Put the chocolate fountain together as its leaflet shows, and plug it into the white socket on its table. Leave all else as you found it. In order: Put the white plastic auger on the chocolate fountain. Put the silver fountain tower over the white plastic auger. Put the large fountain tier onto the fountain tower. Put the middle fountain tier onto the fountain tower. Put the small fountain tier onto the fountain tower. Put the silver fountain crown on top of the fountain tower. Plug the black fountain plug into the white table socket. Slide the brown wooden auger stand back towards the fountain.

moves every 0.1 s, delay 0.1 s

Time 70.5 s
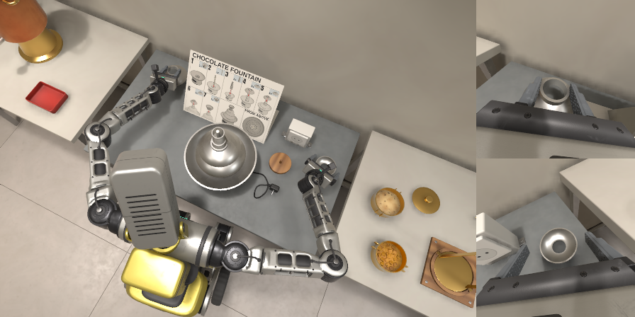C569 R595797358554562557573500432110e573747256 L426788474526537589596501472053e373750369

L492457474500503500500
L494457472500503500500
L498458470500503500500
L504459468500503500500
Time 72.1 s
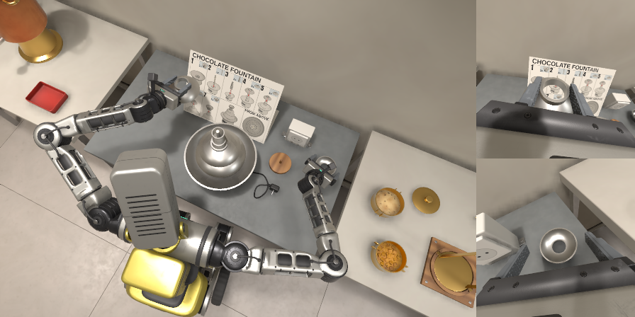C569 R595797358554562557573500432110e573747256 L452730413550538578584501446053e354716353

L529476462500506500500e515479496
L529476462500506499500e516478495
L529477461500507499500
L528478461500507500500
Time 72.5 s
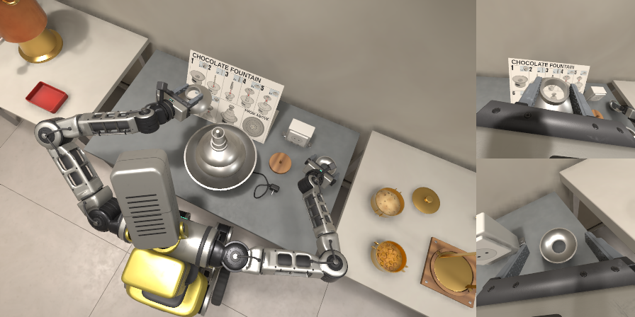C569 R595797358554562557573500432110e573747256 L465719396557537573579500438053e361707352

L528480460500506500500
L528482459500506500500
L527486458500506500500
L526492459500505500500e522481491
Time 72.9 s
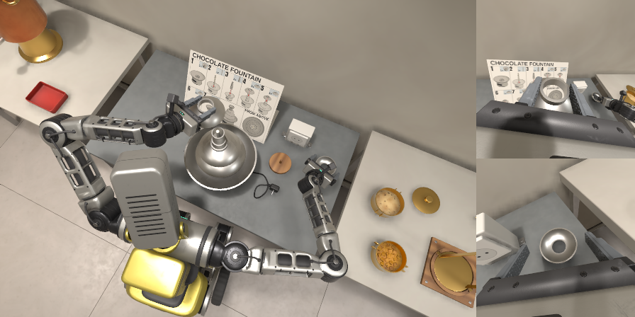C569 R595797358554562557573500432110e573747256 L478711378564538567573500431053e370699350

L521502466501503500500e519485492
L514511474500502500500e514492496
L507520486e508499501
L502523495
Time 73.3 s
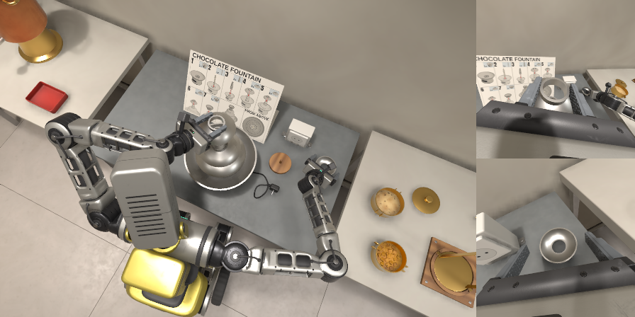C569 R595797358554562557573500432110e573747256 L486713364567538565570501428053e379693347

L500521500
L500515500
L500508500
hold
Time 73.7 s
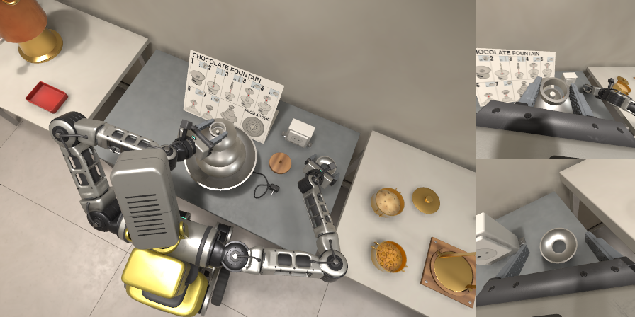C569 R595797358554562557573500432110e573747256 L486721363567538564569500428053e380694348

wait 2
L500500500
L499501500
L499503500501500500500
L499504500
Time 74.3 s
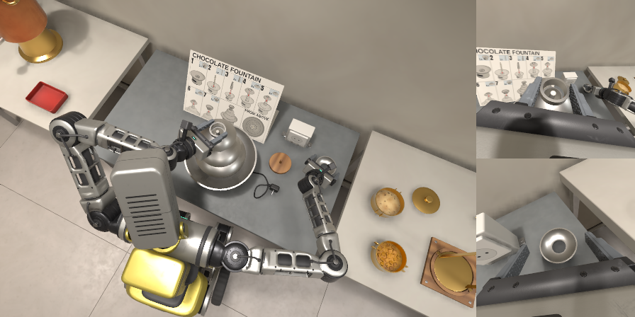C569 R595797358554562557573500432110e573747256 L486721363567538565569501428053e380694349

L500505500
L500505500
L500506500
L500506500
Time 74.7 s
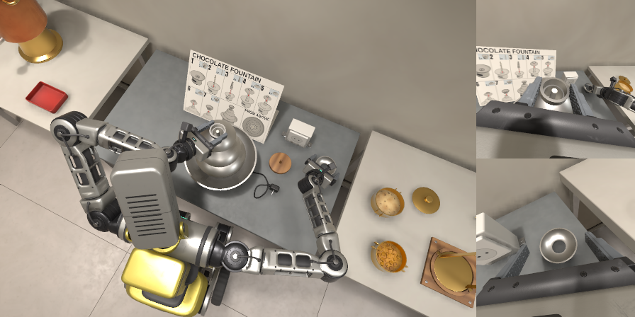C569 R595797358554562557573500432110e573747256 L485724363567537565570501428053e380695349

L500505500
L500505500
L500506500
L500506500
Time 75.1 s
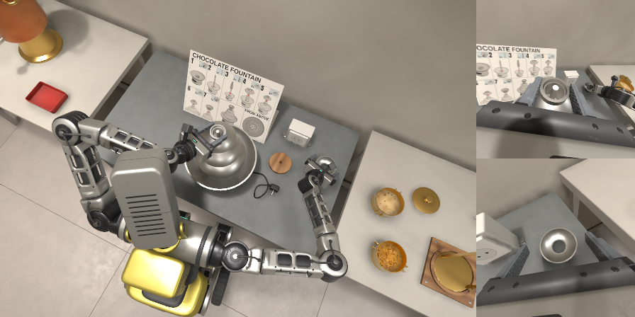C569 R595797358554562557573500432110e573747256 L485726363567537565569501428053e381696350

L500505500
L500505500
L500506500
L500506500
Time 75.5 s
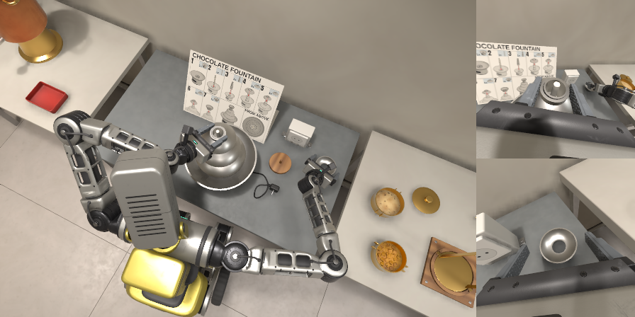C569 R595797358554562557573500432110e573747256 L486729364567537565569501428053e381696351

L500505500
L500505500
L500505500
L500506500
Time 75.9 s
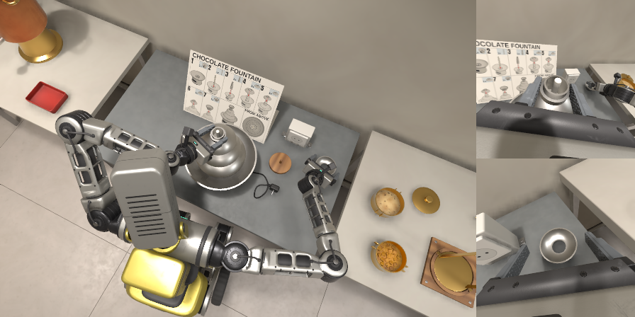C569 R595797358554562557573500432110e573747256 L486731363567537565569501428053e382697352

L499506500
L499505500
L500505500
L500506500
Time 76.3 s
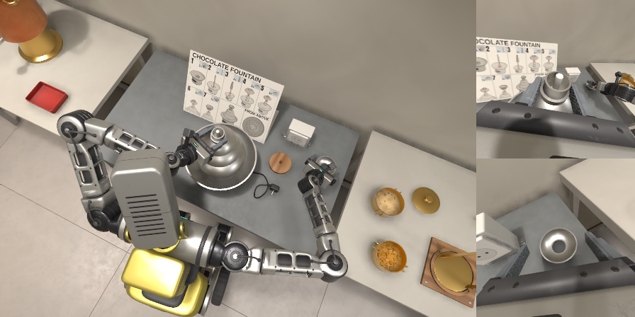C569 R595797358554562557573500432110e573747256 L485734363567537565569501428053e382698353

L500505500
L500504500
L500503500
L500503500
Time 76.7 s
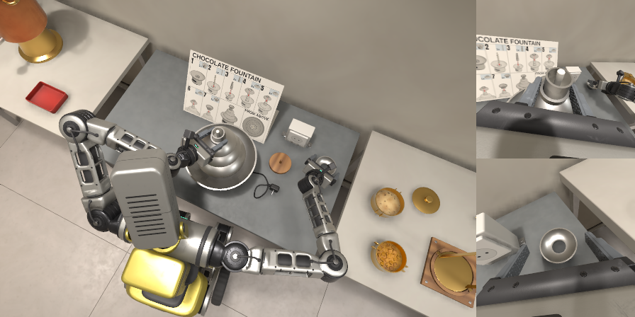C569 R595797358554562557573500432110e573747256 L485736363567537565569501428053e383699353

hold
hold
R502506502 L500503500500500500525
R504511504
R507517507 L500500501
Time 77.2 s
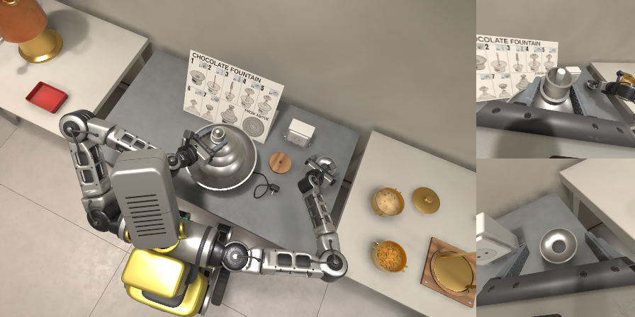C569 R595798358554562558573500432110e573747257 L485736363567537565570501428071e383699354

R508521508501500500500 L500499500
R507520507
R505516506 L500499499
R504512505 L496498496e497495495
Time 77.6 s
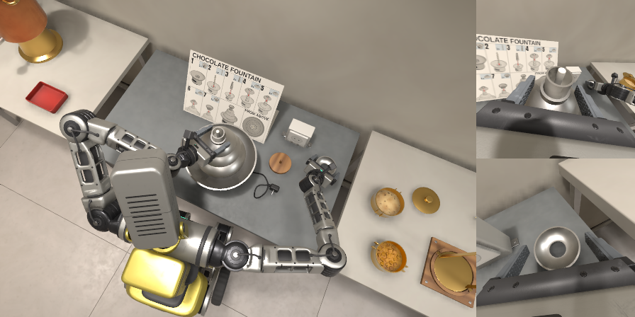C569 R598806361554561558573501432110e573749261 L486736364567537565570501428078e383699354

R503510504 L491496492
L486492487
R501501500500500500460 L481490484499499500500
R500500500500500500460 L471487488499498501500
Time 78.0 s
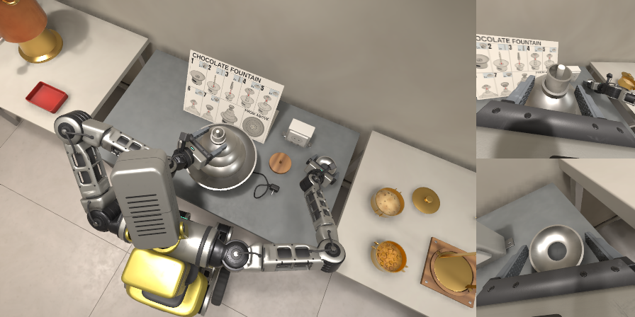C569 R600810363554561558573501432110e573750264 L482735360567537565569501428078e380697351

R500500500500500500460 L463485497499497501500
R499500500500500500490 L459484509498496501500
R500500500500500500490 L459485519498496502500
R500500500500500500490 L459486525498495502500
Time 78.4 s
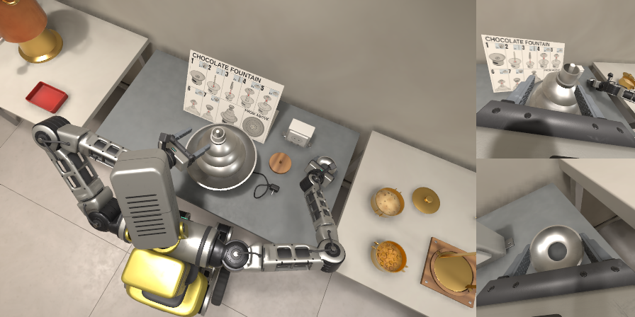C569 R600810363554561558573501432090e573750264 L466728359563539567573500431078e364698346

L460486527498495501500
L461487528498495501500e465523487
R500499500 L461488529498495502500e470522487
R500496500 L461488529499495502500e474522488
